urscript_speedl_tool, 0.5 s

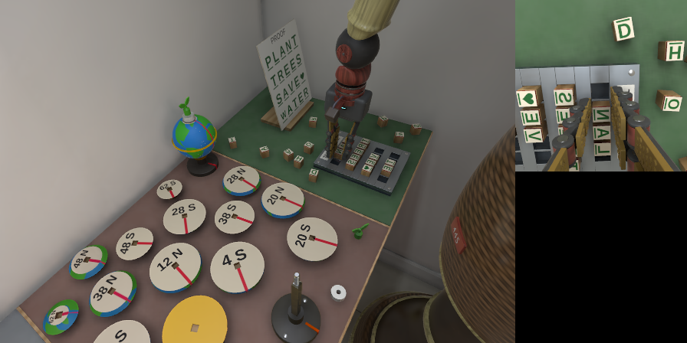R 169 554 593, -2 100 1, -83 -2 55, 23. Base. Camera 602, -6 72 69, 100 8 0

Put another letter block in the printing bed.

speedl(in_tool([0.001, 0.002, -0.023, 0.00, 0.00, 0.00]), a=5)
rq_move(201)
set_base([0.000, 0.000, 0.000])
